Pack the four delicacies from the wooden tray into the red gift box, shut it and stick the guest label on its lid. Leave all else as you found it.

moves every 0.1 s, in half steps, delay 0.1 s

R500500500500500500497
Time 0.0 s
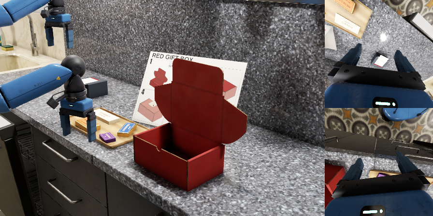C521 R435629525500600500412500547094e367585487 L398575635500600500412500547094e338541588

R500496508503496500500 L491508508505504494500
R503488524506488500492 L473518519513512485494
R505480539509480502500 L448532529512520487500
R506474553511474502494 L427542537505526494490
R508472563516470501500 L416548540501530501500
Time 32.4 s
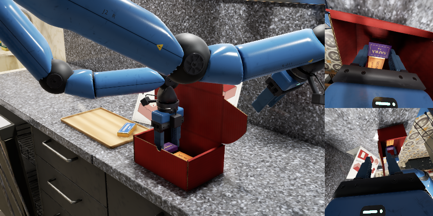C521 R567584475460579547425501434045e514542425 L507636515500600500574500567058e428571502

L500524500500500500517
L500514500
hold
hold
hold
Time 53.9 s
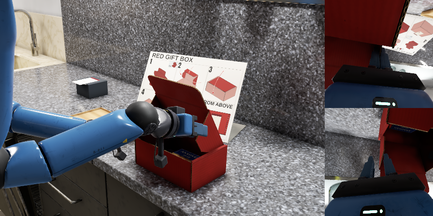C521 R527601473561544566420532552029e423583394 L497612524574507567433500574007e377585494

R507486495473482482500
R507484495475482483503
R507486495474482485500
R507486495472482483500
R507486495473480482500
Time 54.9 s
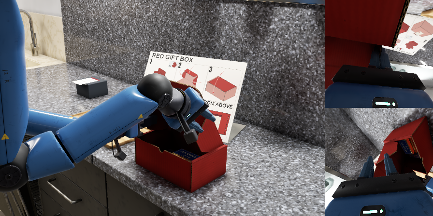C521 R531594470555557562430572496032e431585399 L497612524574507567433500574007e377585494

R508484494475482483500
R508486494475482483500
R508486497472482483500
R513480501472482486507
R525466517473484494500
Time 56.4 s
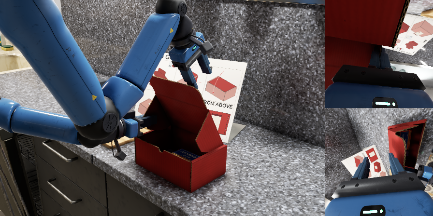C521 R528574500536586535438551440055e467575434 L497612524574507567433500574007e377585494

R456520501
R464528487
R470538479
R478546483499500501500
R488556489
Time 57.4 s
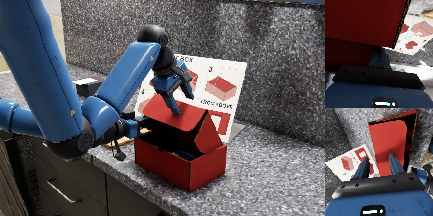C521 R518593500536587535438550440055e455581424 L496612524574508567433500574007e377585494

hold
hold
L499500499
L486498482
R503502503 L471496463500498500500
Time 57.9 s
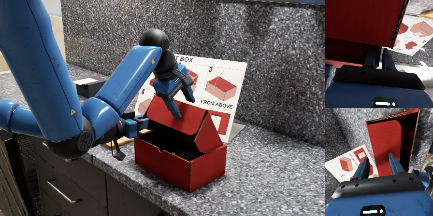C521 R519595501536587535438550440055e455581424 L496612524573508567432500574023e377585494

L453494445499496501500
R501506501 L440492441499494501500
R497516495 L429490480493496507500
R491530489 L424490529488498513500
R487538488 L429490549487500512500
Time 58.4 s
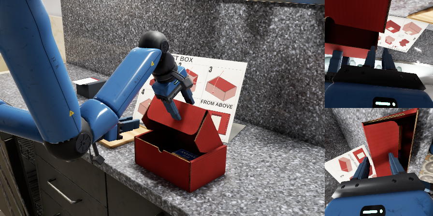C521 R518597500536587535438550440055e454582423 L480610514571514569430500572023e367584498

R485538487500500500497 L442490547488500511500
R487540488500498500497 L460492536492500509500
R488544487500498500493 L476496524496500504500
R489546488 L489500512
R492544491500500500492
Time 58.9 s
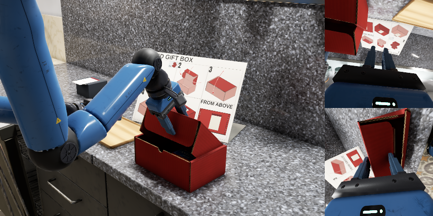C521 R514607496536587535438550439054e449584416 L467608524569525567430500572023e350580500

R494540492
R495532493500500500494
R498522496
hold
hold
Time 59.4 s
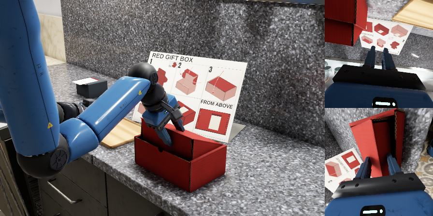C521 R512615494536586536438551440046e445585411 L467608524569525567430500572023e349580500

L501500501499500501500
hold
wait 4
L504502501
hold
hold
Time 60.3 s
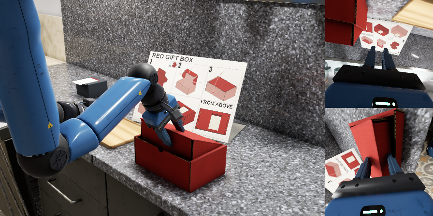C521 R512615494536586536438550440048e445585411 L467608524569526567430500572023e350580500

hold
R497504497495502506514 L495502520500498508500
R490506491491502510526 L488504540502498518503
R484512485488502511500 L479506559503498527500
R482516484488502511500 L472506571503496532504
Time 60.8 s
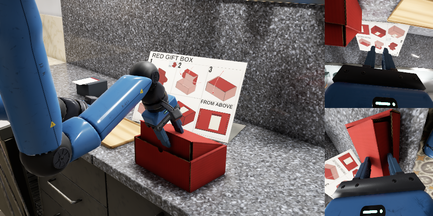C521 R510616493532589531435545439048e445584412 L466609530566532568430493571023e349579497

R485524487492500509500 L466504580505496534500
R490532491495500506500 L465504587506498535500
R496534496 L466506593505498537500
R497532497 L463506596505500537504
R499528499 L459508597506502535500
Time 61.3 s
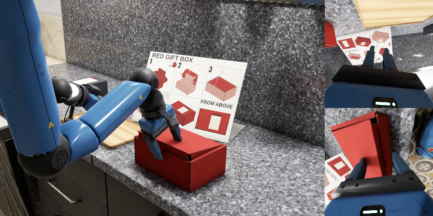C521 R507623490528592526433538437074e445585412 L456611554551548571435467569031e351580484

R499520499 L455508596506502535500
R499494499 L452508593506506532500
R504468498499500501487 L449508591505508531504
R525448499496500504500 L444508590506510529500
R547444499493500507466 L441508587506512527500
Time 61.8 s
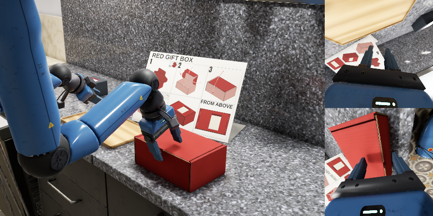C521 R508621489527593525432537436072e445585411 L443613580539558571453446570035e365583479

R567454500492500509500 L438506584506514527500
R581468500491500510468 L435504582507514525505
R585474498489500512500 L432504579510516522500
R583476497489500509482 L431504575511518521500
R572478497491500508500 L426502571512518519500
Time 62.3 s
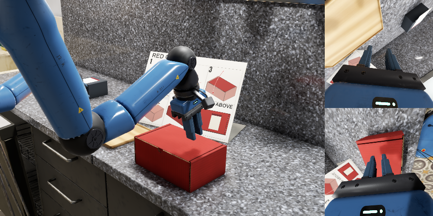C521 R528611489517597518429525434012e461580425 L425614603536561570477433570040e377585485

R556480497493500507495 L423500568512518519500
R540484498496500504500 L420500566515518519500
R525490499496500502500 L419502564517518517500
R511496499 L417502563517518517500
L416502562518518516500
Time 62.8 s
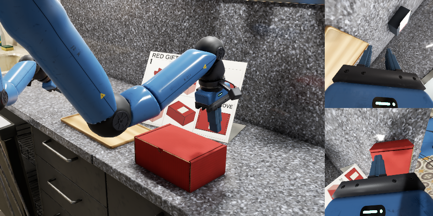C521 R540607489512598512428517432000e474573433 L404615622539558572501422562040e380585498

L417504560518520516500
L418504559516520515500
L425502554515518513500
L436502548513516512500
L452502535510512509500
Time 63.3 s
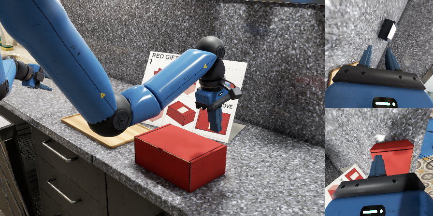C521 R540607489513598512428518432000e474573433 L382616638546552572522415547040e375582516

L469500523507508507500
L485498511
L495498503501502501500
hold
hold
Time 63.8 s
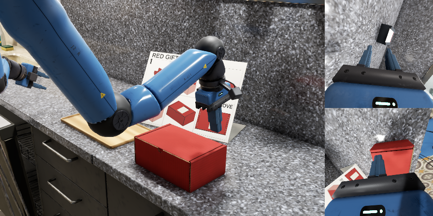C521 R540607489513598512428518432000e474573433 L376616642548550572528413541040e371580524

hold
hold
hold
L500500497
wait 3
B499502499
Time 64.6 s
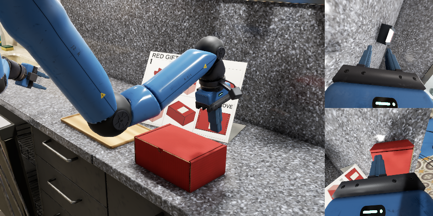C521 R540607489513598512428518432000e474573433 L376616642548550572528413541040e371580523

B497507494
B494515488
B491522483
B488528478
B486533474
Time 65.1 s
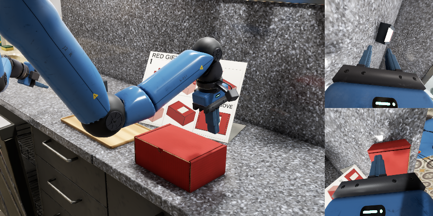C521 R538608487513598512426517435000e469573434 L378615646550550571530413540040e369580528

B484538471
L499500501 B484540469
B484540468
B484539468
B485537470
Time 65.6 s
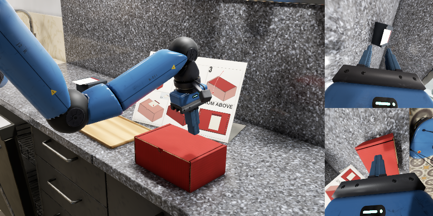C521 R523607484514598510419518444000e450573438 L383616660558550565533413537040e361580543

B486533473
B488528477
B491522482
B494515488
B496508494
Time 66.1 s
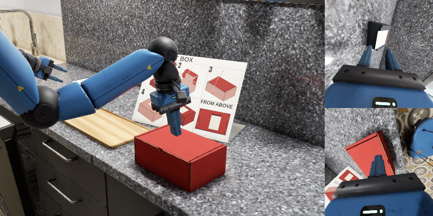C521 R511607482515598509414518452000e434573444 L389616671564550559537413534040e356580557

hold
hold
hold
hold
hold
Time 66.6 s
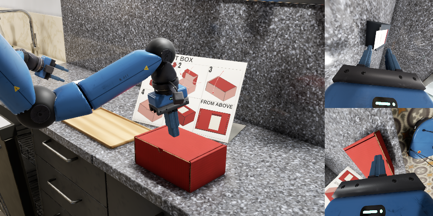C521 R511607481515598509414518453000e432573444 L390616672565550558537413533040e355580558

L500504503
L512512511
L525520520
L533526524
L533528526500500500496
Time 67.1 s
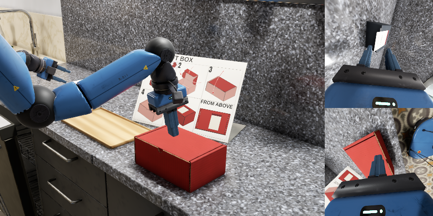C521 R510607482515598509414518453000e432573444 L392618674565550558537413533040e356579561

L530526527
L527522524500500500493
L522518520
L519512517
L512500511499500501468
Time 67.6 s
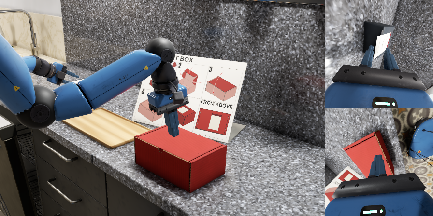C521 R511607482515598509414518453000e432573444 L401625681565550558537413533033e359574570

L504490504
L500488500
L497492497
hold
hold
